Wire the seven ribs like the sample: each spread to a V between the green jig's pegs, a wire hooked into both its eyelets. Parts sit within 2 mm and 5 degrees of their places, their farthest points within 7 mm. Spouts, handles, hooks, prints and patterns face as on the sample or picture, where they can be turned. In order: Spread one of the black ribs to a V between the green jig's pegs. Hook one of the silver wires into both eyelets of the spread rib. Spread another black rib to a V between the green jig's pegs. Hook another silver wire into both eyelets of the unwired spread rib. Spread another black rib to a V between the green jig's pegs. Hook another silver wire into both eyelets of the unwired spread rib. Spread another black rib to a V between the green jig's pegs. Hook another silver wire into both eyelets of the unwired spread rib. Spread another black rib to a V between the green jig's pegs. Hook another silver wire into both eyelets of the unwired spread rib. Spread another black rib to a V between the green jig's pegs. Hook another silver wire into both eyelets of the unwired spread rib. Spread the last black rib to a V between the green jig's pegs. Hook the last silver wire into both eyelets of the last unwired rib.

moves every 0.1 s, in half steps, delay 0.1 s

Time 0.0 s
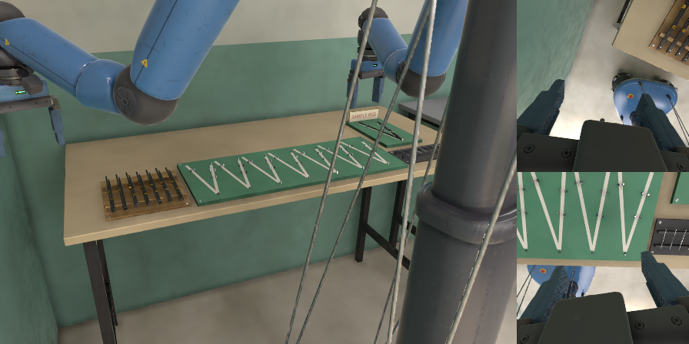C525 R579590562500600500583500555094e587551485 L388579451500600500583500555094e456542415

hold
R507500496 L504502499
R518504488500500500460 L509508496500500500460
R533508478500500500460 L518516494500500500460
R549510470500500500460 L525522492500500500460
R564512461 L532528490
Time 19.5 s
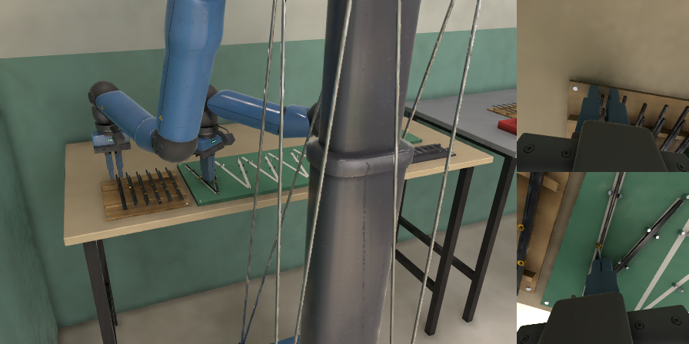C525 R465633524500600500554500584000e541581500 L399633530500600500594500535013e454583472

R500500500500500500507
hold
hold
R500498500
R502490501 L497502497499498504500
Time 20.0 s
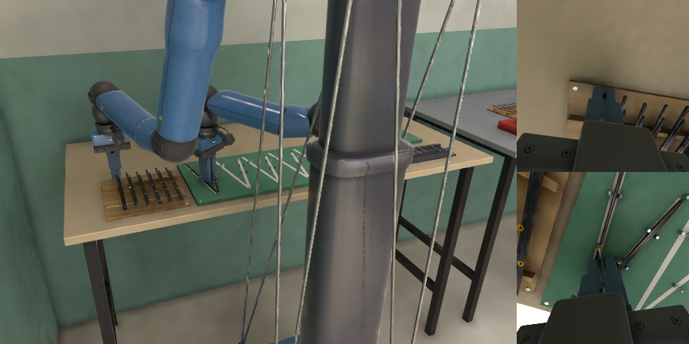C525 R465633524500600500554500584009e541581500 L399633530500600500594500535003e454583472

R506480502502502501509 L491502495498494506500
R521476506 L480502490498486506500
R539476511500504500500 L468502483500478504500
R559482518499508497500 L459500478501474503500
R576488525501510498500 L462500477501474503500
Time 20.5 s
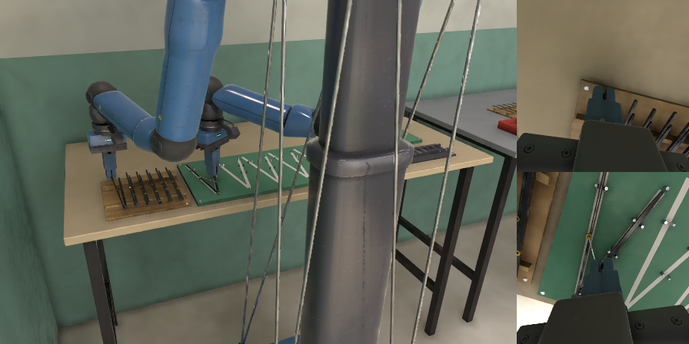C525 R471627526499600500556500583004e547583499 L394633527496600499588504547003e452583472

R590494528500510500500 L478492485501484503500
R596498528500510500500 L497482497
R600500530500512500500 L513474505
R599500531500512500500 L526474510
R599500531501510498500 L540480518497502501500
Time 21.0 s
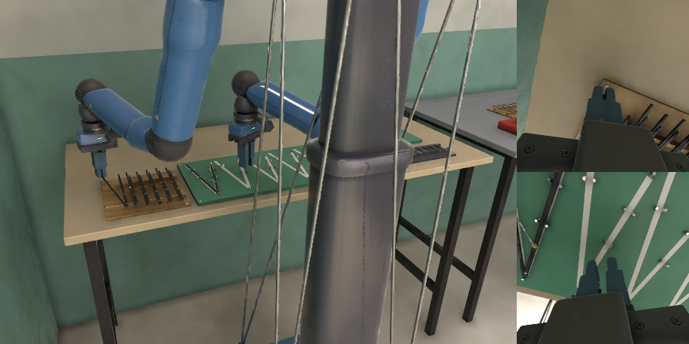C525 R497626534499600500565501576013e566588494 L392628525495600499583505555003e452583472

R599500531501512498500 L551488524499504502500
R599500531501512498500 L560494527499506502500
R599500531501512498500 L567498528499506502500
R599502531501512498500 L567498528499504502500
R599502531501510498500 L567500528499504502500
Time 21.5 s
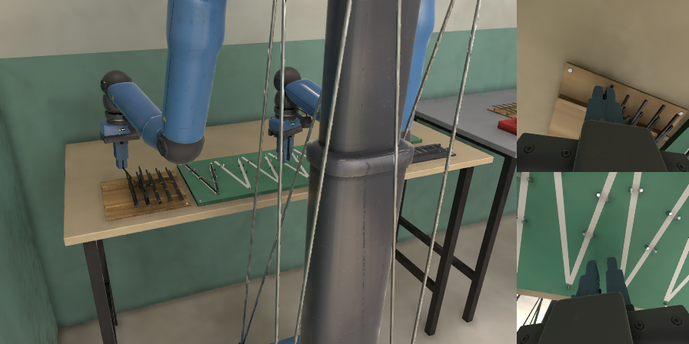C525 R522626542499600500572500569013e577588487 L406626531493600498585507552003e458584471

R599500531501510498500 L566500529499504502500
R599500531501512498500 L568500530499504502500
R599500533501512498500 L568500530499506502500
R599502533501512498500 L566500529499506502500
R599502531501512498500 L566500529499504502500
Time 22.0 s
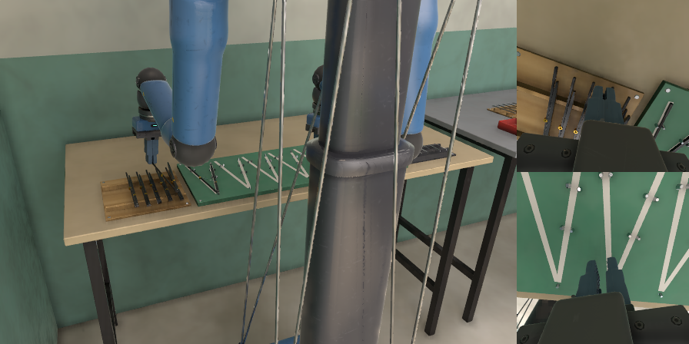C525 R553626551499600500580501560013e578587478 L426626540490599497587510548003e465585471

R599500531501512498500 L566500529499504502500
R600500534501512498500 L566498529499504502500
R600500534501512498500 L567498528499504502500
R600500534501510498500 L567500528499506502500
R600500534501510498500 L568500530499506502500
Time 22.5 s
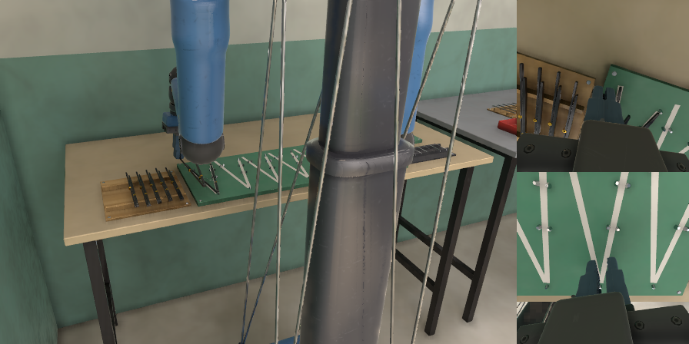C525 R577626559499600500586501551013e574588481 L443626548487599497589513545003e469585474

R600500534501512498500 L568500530499504502500
R600500534499512497500 L566500529499504502500
R602502535499512497500 L566500529499504502500
R600506534501512498500 L564502529499504502500
R589506530501510498500 L557504524501504503500
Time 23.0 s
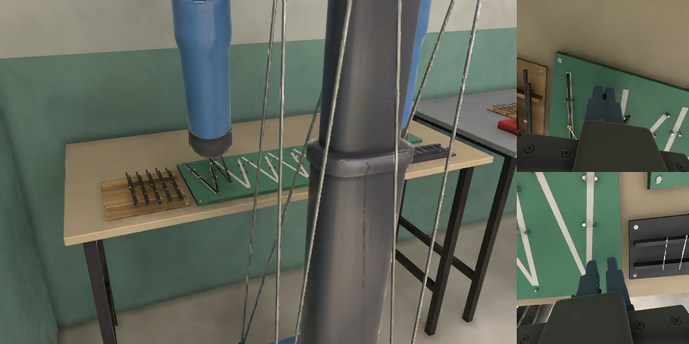C525 R605627567499600500591501542013e577588495 L462626556484599496590516540003e473584480

R572506525501508498500 L548504520502504501500
R551506517501506498500 L534502513500504500500
R532504510 L521502508
R515500506 L509502504
hold
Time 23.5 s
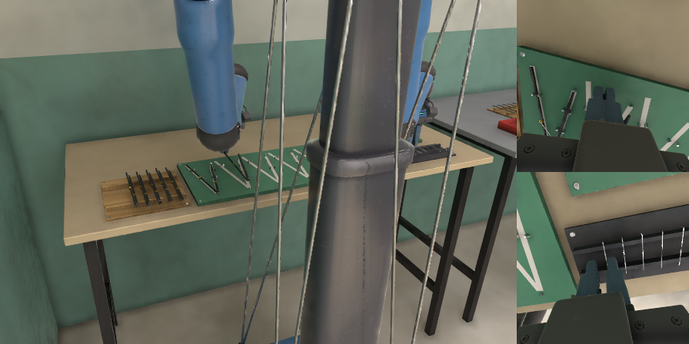C525 R623629573500600500594500535013e584586505 L474627561483598497591517537003e477582484

L500500500
R500500500
hold
R500504500 L499506497
R500510500 L499514497500498500500
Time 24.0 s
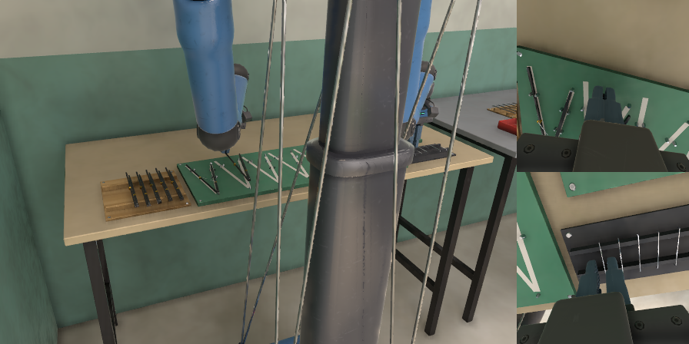C525 R623629573500600500594500535013e584586505 L474628561483598497591517537003e477582484

R500512500 L499518497
R500510500 L498516499500498500500
R500508500 L489508496502494501500
R500508500 L478500490502488501500
R500508500 L473496486502482501500
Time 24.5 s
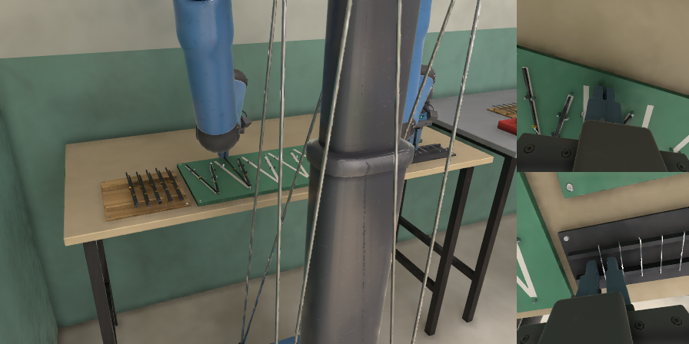C525 R623632573500600500594500535013e584586505 L472631560483598497589517541003e477582483

R498506499 L474496484503482499500
R498504499 L482506491505490487500
R500504500 L493516497507496477500
L498516499504498478500
L500510500502500484500
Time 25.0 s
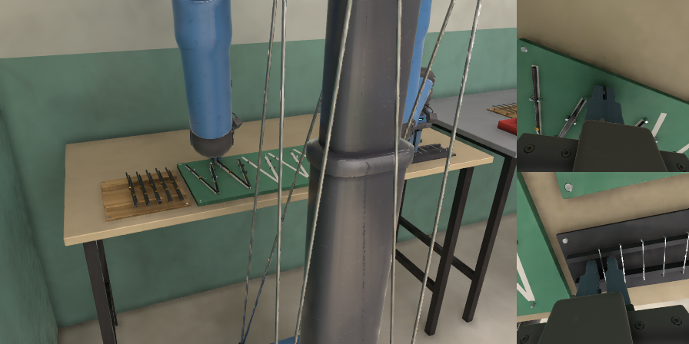C525 R623633573500600500594500535013e584586505 L467633558494600499586505551003e474584479

R500500500 L500504500501500492500
hold
hold
R500500500500500500487 L500500500500500500510
hold
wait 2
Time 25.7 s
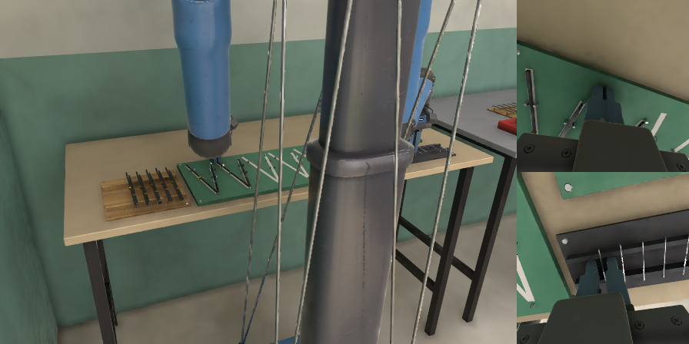C525 R623633574500600500594500535013e584586505 L467634558500600500586500551003e472584478

hold
hold
R501498498 L501498498
R499488497 L499488497
R494480498500498500500 L496478499
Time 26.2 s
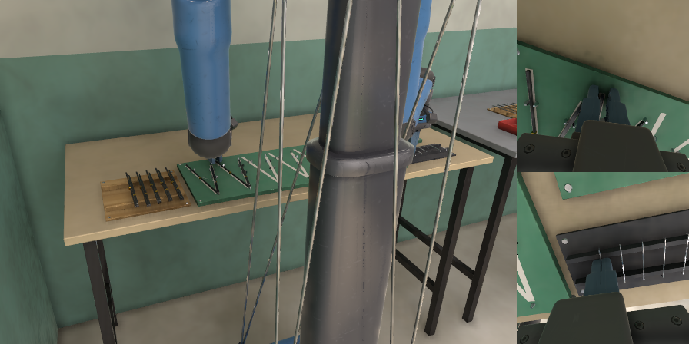C525 R623633573500600500594500535000e584587505 L467634558500600500586500551013e472584478

R479476494500496500500 L491472496500502500500
R460474487500494500500 L483470494
R439478481500492500500 L473476487500502500500
R423486477500490500500 L463484484
R410492472500488500500 L460492482500502500500
